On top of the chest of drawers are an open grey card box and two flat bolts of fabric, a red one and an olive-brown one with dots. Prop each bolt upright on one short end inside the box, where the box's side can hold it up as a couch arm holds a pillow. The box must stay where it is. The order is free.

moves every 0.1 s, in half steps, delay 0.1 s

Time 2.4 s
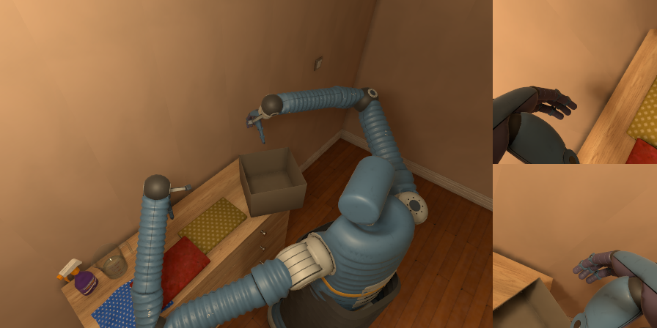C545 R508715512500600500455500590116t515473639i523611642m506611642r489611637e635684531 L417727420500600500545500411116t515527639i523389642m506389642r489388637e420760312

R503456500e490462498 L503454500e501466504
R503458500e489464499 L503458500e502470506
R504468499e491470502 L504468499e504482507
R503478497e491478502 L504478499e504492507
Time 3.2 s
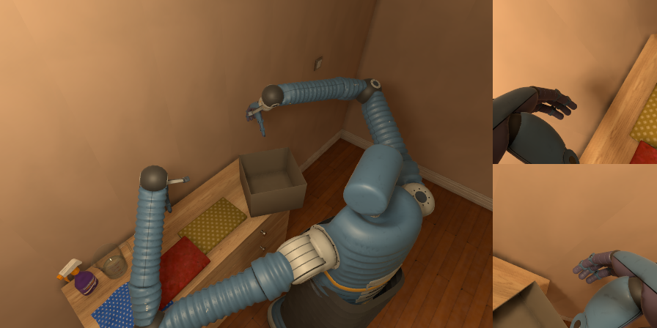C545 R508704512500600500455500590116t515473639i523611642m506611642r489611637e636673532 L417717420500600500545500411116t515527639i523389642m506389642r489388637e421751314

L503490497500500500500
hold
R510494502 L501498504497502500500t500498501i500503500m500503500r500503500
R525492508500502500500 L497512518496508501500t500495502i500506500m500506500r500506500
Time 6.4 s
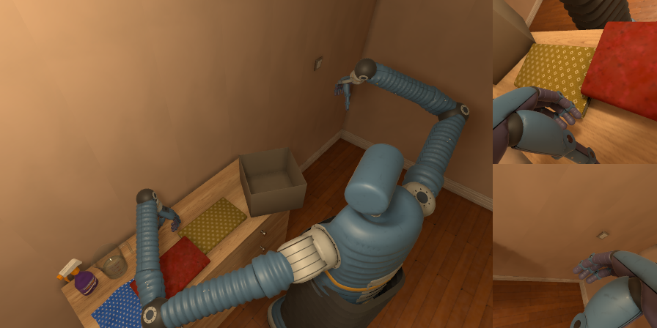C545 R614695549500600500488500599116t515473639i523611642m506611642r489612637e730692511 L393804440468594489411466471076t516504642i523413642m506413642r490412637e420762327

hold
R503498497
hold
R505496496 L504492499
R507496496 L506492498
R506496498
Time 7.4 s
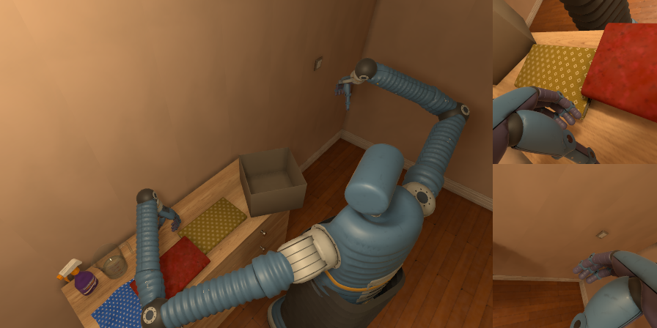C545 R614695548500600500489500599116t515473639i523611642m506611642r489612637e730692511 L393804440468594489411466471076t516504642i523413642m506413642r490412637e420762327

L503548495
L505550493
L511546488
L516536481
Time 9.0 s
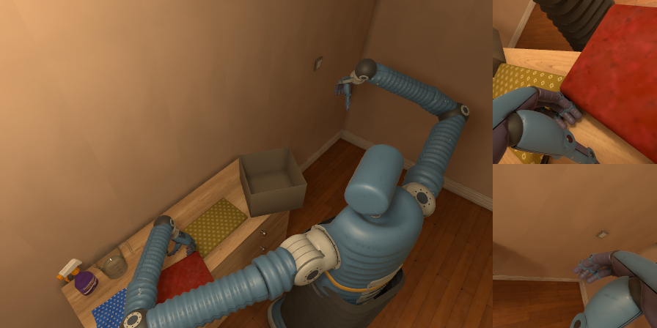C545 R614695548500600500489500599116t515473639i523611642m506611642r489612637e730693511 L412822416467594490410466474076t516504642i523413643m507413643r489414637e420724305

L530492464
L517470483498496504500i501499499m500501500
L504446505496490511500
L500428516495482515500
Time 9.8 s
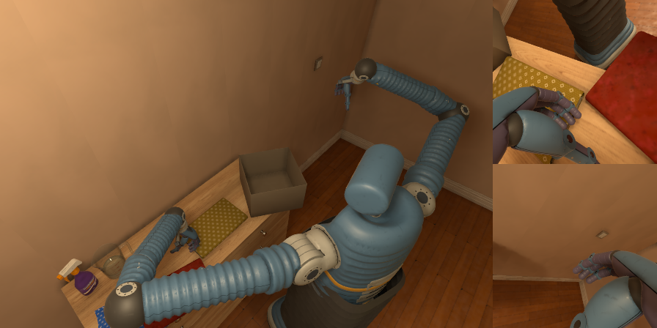C545 R614695548500600500489500599116t515473639i523611642m506611642r489612637e730692511 L421805412455586477423449462076t516504642i523413642m506413642r490412637e421691311

L579490482487472522500
L581494481487470519500
L581494481487470519500
L581496481484470519500
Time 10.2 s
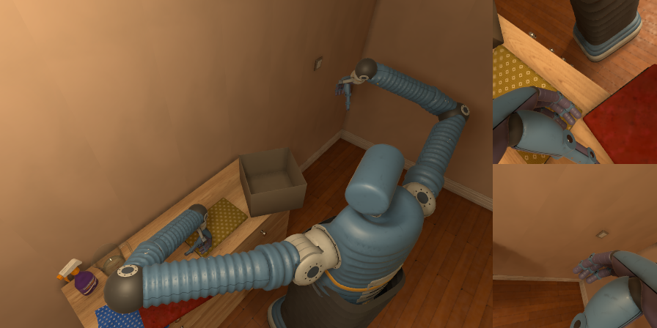C545 R614695548500600500489500599116t515473639i523611642m506611642r489612637e730692511 L435803409449577461439436454076t516504642i523413642m506413642r490412637e420685319

L580498479483472517500
L581508475480474517500
L579518469479480518500
L574534466477486520500
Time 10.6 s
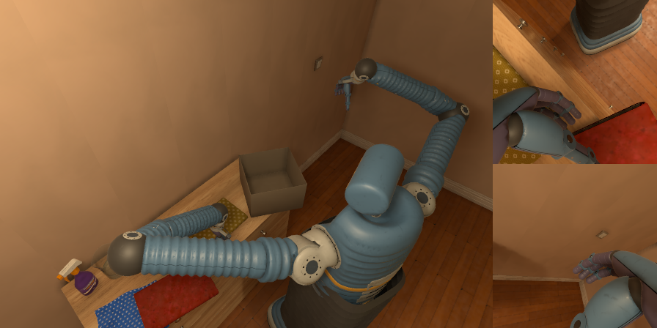C545 R614695548500600500489500599116t515473639i523611642m506611642r489612637e729692511 L451803403449563442458423452076t516504642i523413642m506413642r490412637e418678340

L567544461477492517500
L550554454479502515500
L531560450483510514500
L504560449489516509500
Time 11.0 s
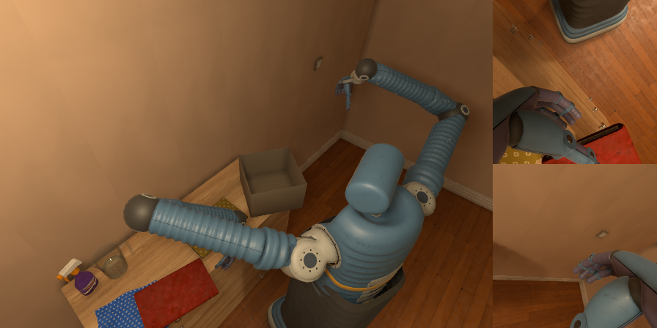C545 R615695549500600499489501599116t515473639i523611642m506611642r489612637e730692511 L466813394443543430473410467076t516504642i523413642m506413642r490412637e418679374

L480554452495520504500
L472542458498520501500
L477530470500516500500
L486516483
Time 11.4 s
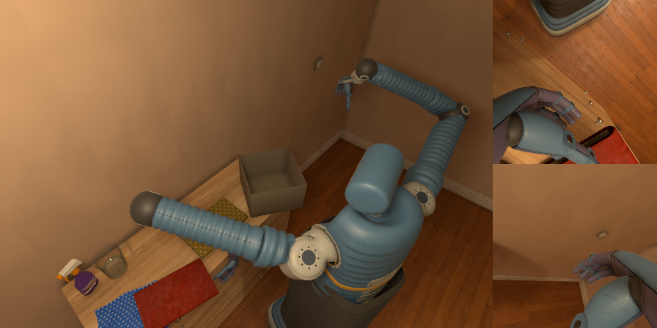C545 R615695548500600500489500599116t515473639i523611642m506611642r489612637e730692511 L462824385433538436472408474076t516504642i523413642m506413642r490412637e417687384

L495506494502504499500
hold
L502496499500500500500
hold
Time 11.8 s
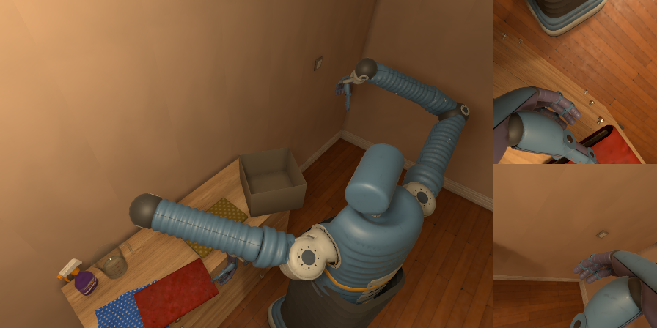C545 R614695548500600499489500599116t515473639i523611642m506611642r489612637e730692511 L460826384431539439471408474076t516504642i523413642m506413642r490412637e417689383

R502496496 L500498497
hold
hold
L499500498
L497500497
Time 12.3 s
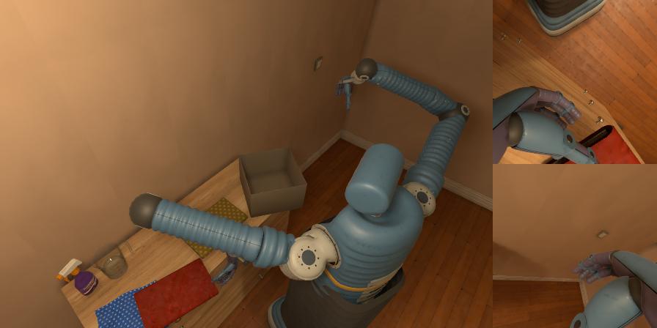C545 R615695548500600500489500599116t515473639i523611642m506611642r489612637e730692511 L461826384431539438471408475076t516504642i523413642m506413642r490412637e417689383

L497500497
hold
hold
hold
L488498492500502500500t499497501i500504500m500504500r500504500
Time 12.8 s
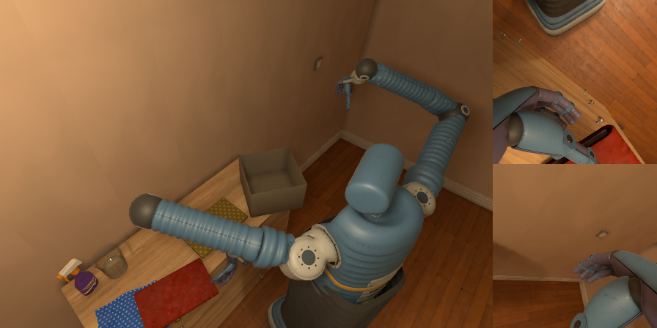C545 R615695548500600500489500599116t515473639i523611642m506611642r489612637e730692511 L460826384431539438471408475076t516504642i523413642m506413642r490412637e416689383

L473500484t499495501i500505500m500505500r500505500
L463500479498504501500i500505500m500505500r500505500
R499496496 L462500480t500496500i500505500m500505499r500505500
L467500483501504502500t500496500i500505500m500505499r500505500
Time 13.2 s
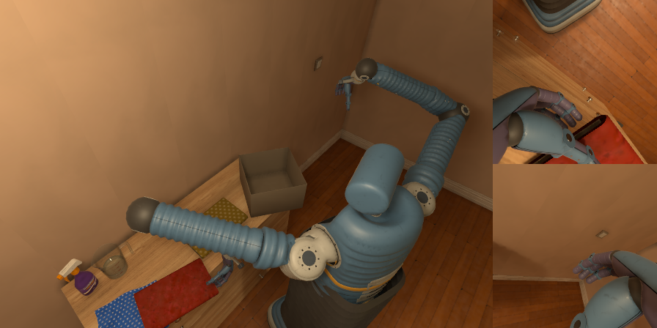C545 R615695548500600499489500599116t515473639i523611642m506611642r489612637e730693511 L454826381430538439471407476066t515499643i523418642m506418642r490418637e416688378

L474498485501504502500t500495501i500505500m500505500r500505500
L485498489t500495500i500505500m500505500r500505500
Lt500495500i500505500m500505500r500505500
Lt500495500i500505500m500505500r500505500
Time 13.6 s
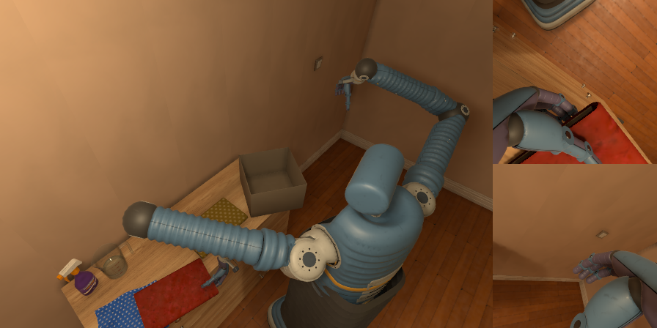C545 R614695548500600500489500599116t515473639i523611642m506611642r489612637e730692511 L449827379429538441471407476055t515494644i523424642m506424642r490423637e415686373

Lt500495500i500505500m500505500r500505500
Lt500495500i500505500m500505500r500505500
Lt500495500i500505500m500505500r500505500
Lt500495500i500505500m500505500r500505500
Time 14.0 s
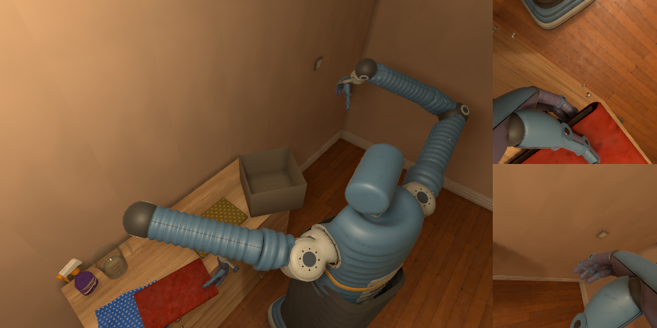C545 R614695549500600499489501599116t515473639i523611642m506611642r489612637e730692511 L449827379429538441471407476039t515485644i523431642m506431642r490430637e415686373

Lt500495500i500505500m500505500r500505500
Lt500499500i500501500m501500500r500501500
Lt500486501i499507498m500503499r500503499
Lt501470499i498514495m500507497r500505498
Lt502459495i498520492m499511495r500507498
L502496499500502500500i498520492m499511495r500507498
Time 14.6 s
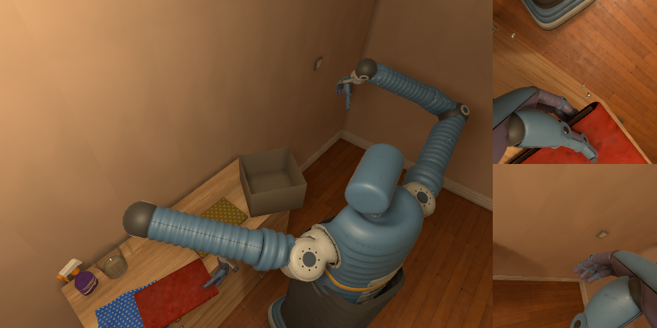C545 R614695548500600500489500599116t515473639i523611642m506611642r489612637e730692511 L449827379429538441471407476027t515477645i522436642m506435642r490433638e415686373

L502496499500506500500t503463494i498522491m499514495
L503498497500508500500t503464495r500507498
L503498497500510500500i497522492
L503496497500510500500r501507498
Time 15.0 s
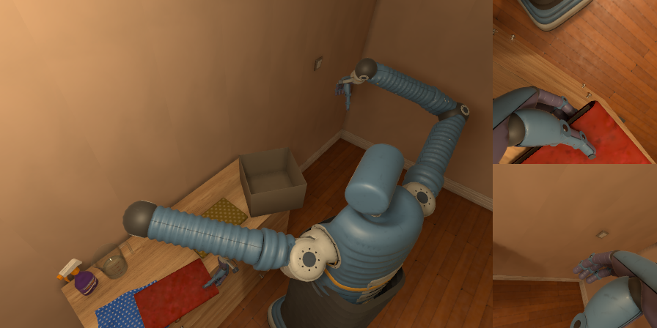C545 R614695548500600500489500599116t515473639i523611642m506611642r489612637e730692511 L449827379427538443470407477022t515474645i523436641m505436641r489434637e416686373

L503496497501508502500
L502498499501506502500
hold
hold
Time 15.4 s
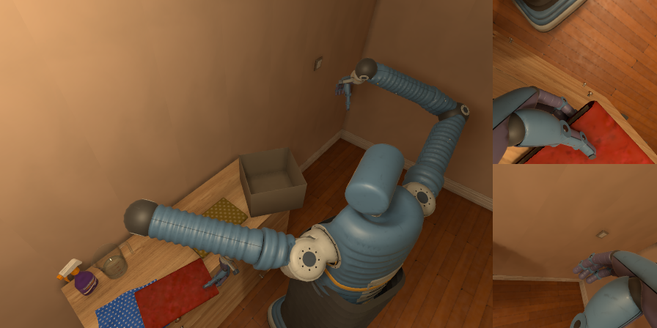C545 R614695548500600500489500599116t515473639i523611642m506611642r489612637e730692511 L450827379424537447469407479022t515474645i522437641m505437642r490435638e416686375

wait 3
L500496500
hold
L502496499
hold
Lm500512496r500507498
hold
L500496500500506500500
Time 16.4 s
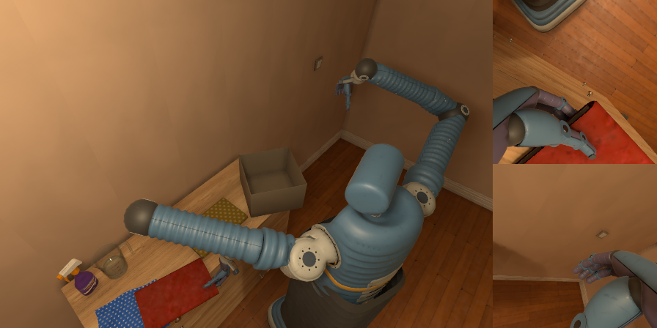C545 R614695548500600500489500599116t515473639i523611642m506611642r489612637e730692511 L450827379424537447469407479022t515474645i522437641m505437642r489435638e416686375

L501494502498510501500
L501494502500512503500
L501494502500512503500
L503492500498508507500
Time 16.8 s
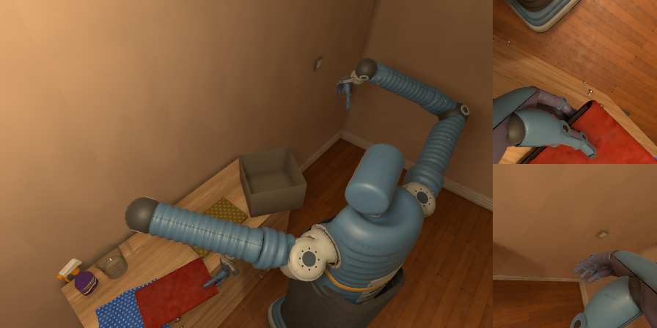C545 R614695548500600500489500599116t515473639i523611642m506611642r489612637e730692511 L449826379420536451469407482022t515474645i522437641m505437642r489435638e416686377

L503486500495504512500t502464494i498521493m500512495r500508497
L503470503492498518500
L501454510487490522500
L495432525489480518500
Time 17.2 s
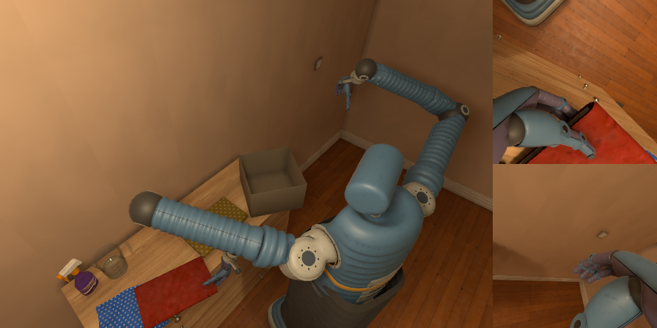C545 R614695548500600500489500599116t515473639i523611642m506611642r489612637e730692511 L449822380418527450477404487021t514473645i522437642m506436642r489434638e417686383

L490414540495474510500
L493408548506476498500
L498410549515482487500
L501414544518488482500e502454367
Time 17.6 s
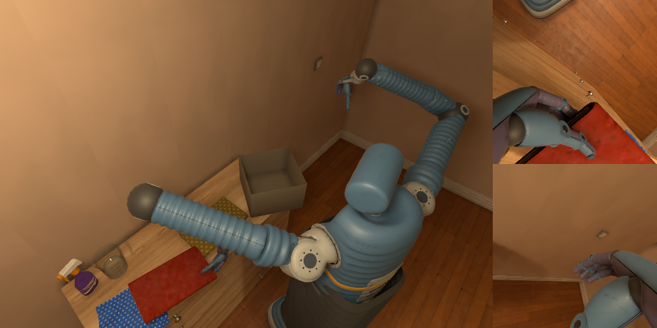C545 R614695549500600499489501599116t515473639i523611642m506611642r489612637e730692511 L448805388427526437479404483021t514473645i522437642m506436642r489434638e421673379

L504420536520492480500e487504334
L503426529523494480500e490532335
L504432526523494480500e499530361
L507434523521496482500t505464495i498520493e502550380
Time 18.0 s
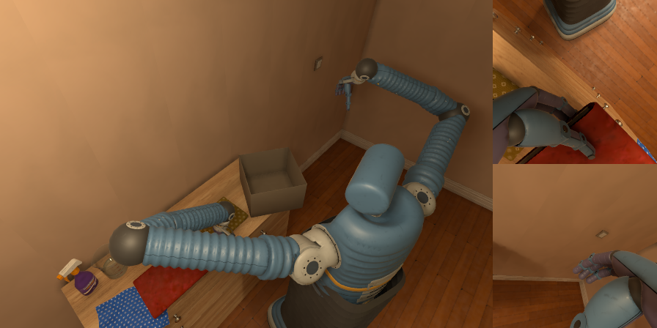C545 R614695548500600500489500599116t515473639i523611642m506611642r489612637e730692511 L450790396438549439464413466021t514473645i522437642m506436642r489434638e420670343

R503498500 L508438522518496484500e495584386
L507442518517496486500e492616396
L507446515517496486500e496630419
L508454512515496490500e496634440
